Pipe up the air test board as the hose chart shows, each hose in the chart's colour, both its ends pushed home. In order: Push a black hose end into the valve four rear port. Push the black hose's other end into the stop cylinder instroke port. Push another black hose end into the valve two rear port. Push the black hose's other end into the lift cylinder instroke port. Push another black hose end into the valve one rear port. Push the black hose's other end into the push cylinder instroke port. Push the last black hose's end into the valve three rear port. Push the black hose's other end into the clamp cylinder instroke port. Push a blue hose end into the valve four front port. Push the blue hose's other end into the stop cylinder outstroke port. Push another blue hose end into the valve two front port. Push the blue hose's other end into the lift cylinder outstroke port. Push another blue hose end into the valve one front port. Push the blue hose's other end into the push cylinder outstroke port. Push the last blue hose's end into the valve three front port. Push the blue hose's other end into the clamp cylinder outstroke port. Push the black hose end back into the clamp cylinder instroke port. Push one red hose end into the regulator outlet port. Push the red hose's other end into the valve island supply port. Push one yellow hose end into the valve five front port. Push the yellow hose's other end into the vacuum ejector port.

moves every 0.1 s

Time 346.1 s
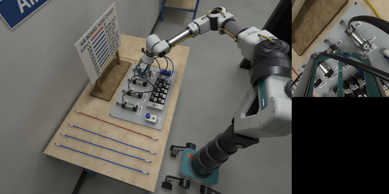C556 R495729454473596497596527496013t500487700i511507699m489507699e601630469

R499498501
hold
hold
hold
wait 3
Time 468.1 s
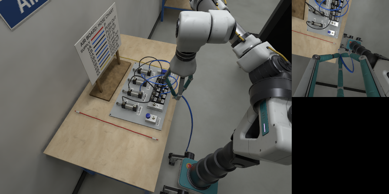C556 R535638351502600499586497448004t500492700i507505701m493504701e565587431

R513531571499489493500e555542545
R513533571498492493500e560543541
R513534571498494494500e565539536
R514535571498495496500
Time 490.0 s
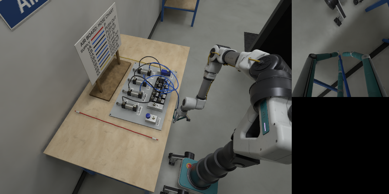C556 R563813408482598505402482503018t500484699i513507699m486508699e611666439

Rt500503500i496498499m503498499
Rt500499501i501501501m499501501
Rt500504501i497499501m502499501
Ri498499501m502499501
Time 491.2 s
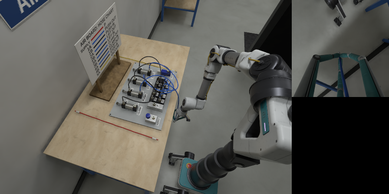C556 R563814407482598505402482503003t500493700i504502699m489506700e611666439

Rm507496498
Ri495497498
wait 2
Rt500503498i497498498m505497498
Rt500497499i503502499m501500499
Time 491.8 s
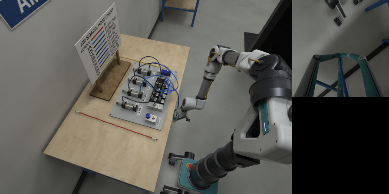C556 R563814407482598505402482503003t500493699i504502699m489506700e611666439

Rt500490500i510506500m496503500
Rt500489501i512507501m494504500
Rt500492501i509505501
Rt500497500
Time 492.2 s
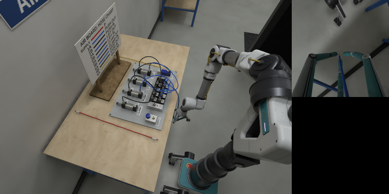C556 R563814407482598505402482503024t500481700i516509699m484510699e611666439

Rm499500500
hold
hold
hold
R501499500
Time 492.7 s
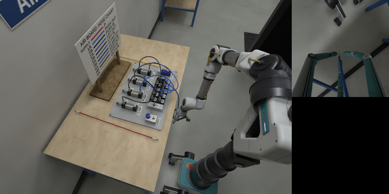C556 R563814408482598505402482503026t500481699i517509700m483510700e611666439

R501500501t500503500i497499500m502499500
Rt500502499i497499499m503499499
Rt500504499i494497498m506497498
Rt500499500i500499500m500500501
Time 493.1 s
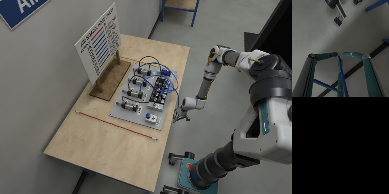C556 R563814408482598505402482503017t500484699i512507698m488507698e611666439

Rt500503499i497498499m503498499
Rt500500501i501500501m500500501
Rt500501500i498499500m503498499
Rt500502500i497498499m504498499
Rt500503501i498499501m501499501
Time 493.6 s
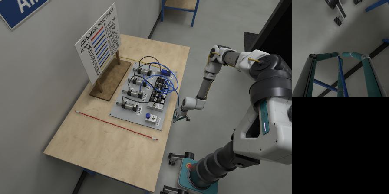C556 R563814408482598505402482503013t500485699i511506698m490506698e611666439

Rt500503501i498499501m502499501
Rt500504500i498499501m502499501
Rt500506500i496498500m504497500
Ri496498500m504497500
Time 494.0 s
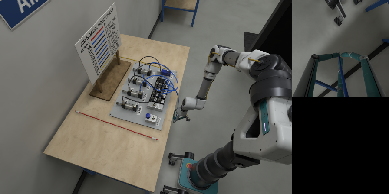C556 R563814408482598505402482503008t500489700i509505699m491506700e611666439

Rt500499500i496498500m501499500
Ri496498500
Ri496498500
Ri496498500m500499499
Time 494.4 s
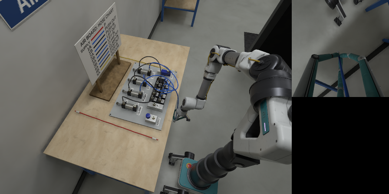C556 R563814408482598505402482503004t500489700i503502700m491506700e611666439

Ri495497500
Rt500505499i496497498m507496498
Rt500506498i496498497m508495497
hold
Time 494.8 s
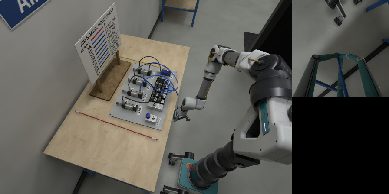C556 R563814408482598505402482503000t500491699i501500699m494504699e611666439

Ri496498498
Rt500504499
Rm506496498
Rt500504500i497499500m504498500
Ri497499501
Rt500505500i500501500m505497500
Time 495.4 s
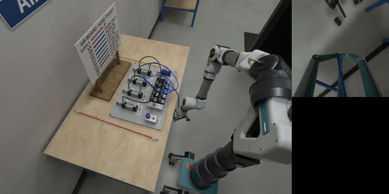C556 R563814408482598505402482503000t500492700i502501700m493505701e611666439

Rt500503499i500500499m502498499
Rt500500499i502501499m500499498
Rt500494499i507503499m496502498
Rt500490500i512506500m492504499
